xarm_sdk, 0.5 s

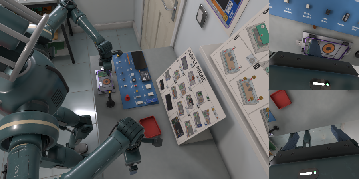R 358 -320 281, 0 0 -100, 0 -100 0, 110. L 354 278 29, 0 1 -100, -1 -100 -1, 0. Base. Camera 302 -531 1004, 16 55 -82, 97 -22 4
right.set_servo_cartesian([358.4, -319.9, 280.6, -179.9, 0.0, 0.0])
right.set_gripper_position(850)
left.set_servo_cartesian([354.1, 277.6, 29.0, -179.2, 0.1, -0.7])
left.set_gripper_position(0)
base.move(0.0, 0.0, 0.0)

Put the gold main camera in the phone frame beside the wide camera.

right.set_servo_cartesian([358.5, -319.6, 281.4, -180.0, 0.0, 0.0])
left.set_servo_cartesian([392.5, 333.5, 64.5, -179.5, 0.1, -0.7])
left.set_gripper_position(107)
